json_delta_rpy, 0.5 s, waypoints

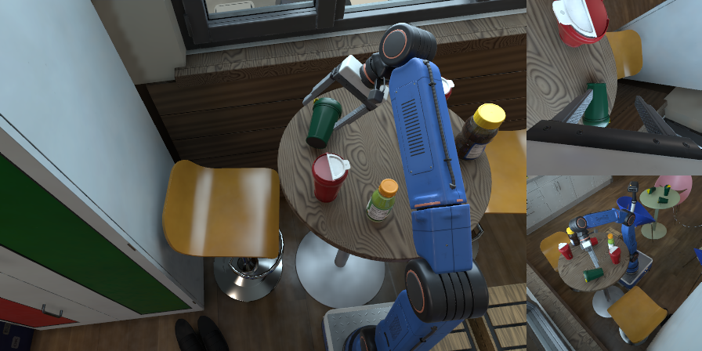R 417 -614 1166, 55 -16 -82, 71 -42 56, 100. Camera 593 4 1907, 0 -52 -86, -99 10 -7

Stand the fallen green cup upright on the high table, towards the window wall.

{"arm": {"position": {"x": -24.7, "y": -36.6, "z": -59.5}, "rotation": {"roll": 0.8, "pitch": 7.0, "yaw": 3.2}}}
